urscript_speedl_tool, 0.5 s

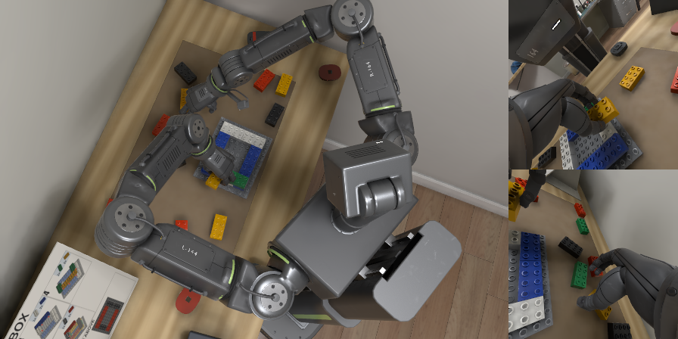R -23 1260 513, 0 100 0, -93 0 -37, 51, tips 13 8 104, 20 71 106, 5 71 105, -8 34 55, -18 33 50. L 27 1247 338, -1 100 0, -86 0 50, 27, tips 12 -19 104, 20 -58 105, 5 -58 105, -9 -36 47, -18 -35 43. Base. Camera 1346, 9 96 27, 100 -10 0

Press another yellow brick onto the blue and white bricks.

speedl(in_tool([-0.118, 0.027, 0.059, -0.01, 0.00, 0.61]), a=5) # right
rq_move(94) # right
set_thumb([0.000, 0.000, 0.000]) # right
set_index([0.000, 0.000, 0.000]) # right
set_middle([0.000, 0.000, 0.000]) # right
set_ring([0.000, 0.000, 0.000]) # right
set_little([0.000, 0.000, 0.000]) # right
speedl(in_tool([-0.128, -0.076, 0.023, 0.00, 0.00, -0.15]), a=5) # left
rq_move(218) # left
set_thumb([0.000, 0.000, 0.000]) # left
set_index([0.000, 0.000, 0.000]) # left
set_middle([0.000, 0.000, 0.000]) # left
set_ring([0.000, 0.000, 0.000]) # left
set_little([0.000, 0.000, 0.000]) # left
set_base([0.000, 0.000, 0.000])
